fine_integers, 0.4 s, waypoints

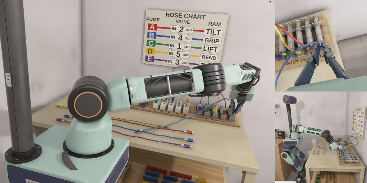R 673 -480 879, 57 0 -82, 0 -100 0, 13. Camera -521 -281 1295, 92 24 -31, 28 -96 7
67316,-48032,87922,29947,71,9441,1259

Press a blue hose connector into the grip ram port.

67186,-48044,86703,29957,84,9426,8
